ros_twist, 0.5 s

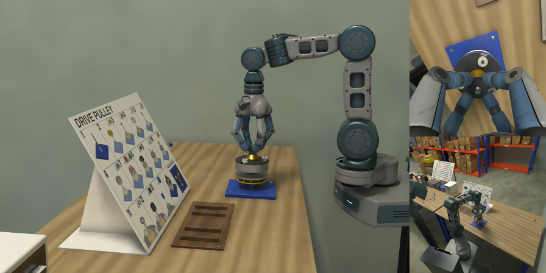R 454 -8 146, -1 0 -100, 21 -98 -1, 30, tips 0 -24 157, 24 0 157, 0 25 157, -25 0 157. Base. Camera 776 1394 473, -12 -97 -21, -99 12 1

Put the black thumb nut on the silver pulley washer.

twist: {linear: {x: 0.000, y: 0.001, z: 0.000}, angular: {x: -0.01, y: 0.00, z: -2.08}}
gripper: {position: 0.015}
thumb: {thumb_x: 0.000, thumb_y: 0.000, thumb_z: 0.000}
index: {index_x: 0.000, index_y: 0.000, index_z: 0.000}
middle: {middle_x: 0.000, middle_y: 0.000, middle_z: 0.000}
ring: {ring_x: 0.000, ring_y: 0.000, ring_z: 0.000}
cmd_vel: {linear: {x: 0.000, y: 0.000}, angular: {z: 0.000}}
